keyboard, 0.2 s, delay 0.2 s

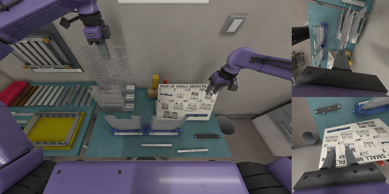R 376 439 348, 0 100 0, -100 0 0, 31. L -178 251 402, 2 100 1, 0 -1 100, 1. Base. Head 0 55. Camera 1450, 0 82 57, 100 0 0

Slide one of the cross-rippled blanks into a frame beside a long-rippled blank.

L> d39 r1 s25 x1
